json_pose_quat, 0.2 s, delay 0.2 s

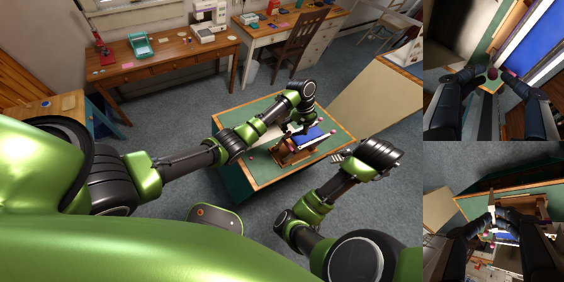R 504 -456 274, 34 -14 -93, -48 82 -30, 2, tips 0 -10 145, 12 8 146, -12 9 146. L 583 -230 232, 0 1 -100, -32 -95 -1, 25, tips 0 21 145, 12 -20 147, -12 -20 147. Base. Camera 97 17 835, 47 15 -87, 30 -96 0
{"right": {"position": [0.504, -0.456, 0.274], "rotation": [0.144, -0.273, 0.944, -0.118], "gripper": 0.002, "thumb": [0.000, -0.010, 0.145], "index": [0.012, 0.008, 0.146], "middle": [-0.012, 0.009, 0.146]}, "left": {"position": [0.583, -0.230, 0.232], "rotation": [0.004, -0.987, 0.162, 0.002], "gripper": 0.025, "thumb": [0.000, 0.021, 0.145], "index": [0.012, -0.020, 0.147], "middle": [-0.012, -0.020, 0.147]}, "base": [0.000, 0.000, 0.000]}

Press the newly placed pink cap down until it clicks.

{"right": {"position": [0.503, -0.456, 0.274], "gripper": 0.000, "thumb": [0.000, -0.001, 0.141], "index": [0.012, 0.001, 0.143], "middle": [-0.012, 0.003, 0.143]}, "left": {"position": [0.588, -0.216, 0.253], "rotation": [0.022, -0.987, 0.162, -0.003], "index": [0.012, -0.021, 0.147], "middle": [-0.012, -0.020, 0.146]}}
